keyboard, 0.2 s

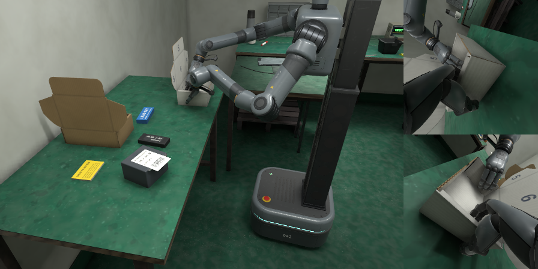R -57 639 1538, -22 97 10, -26 4 -96, 59, tips 16 7 123, 27 82 124, 6 83 125, -15 78 121. L -81 627 1327, -49 86 14, -18 5 -98, 29, tips 17 -26 123, 26 -74 124, 6 -68 125, -14 -66 121. Base. Camera 662, -1 54 84, 100 2 0

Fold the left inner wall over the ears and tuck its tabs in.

R> x1 L> d4 r2 i3 l4 x1 thumb 0 -1 -1 index 0 -2 0 ring 0 2 0
